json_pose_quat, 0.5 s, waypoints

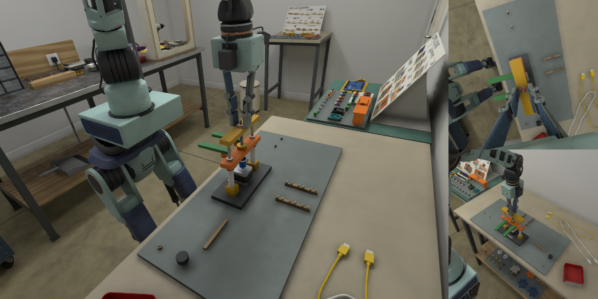R 442 -4 215, 0 1 -100, 100 -1 0, 23. Base. Camera 714 -480 475, -48 70 -53, 85 53 -7
{"arm": {"position": [0.442, -0.004, 0.215], "rotation": [0.002, -0.710, -0.704, -0.002], "gripper": 0.023}, "base": [0.000, 0.000, 0.000]}

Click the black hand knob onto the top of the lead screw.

{"arm": {"position": [0.443, -0.022, 0.268], "gripper": 0.040}}
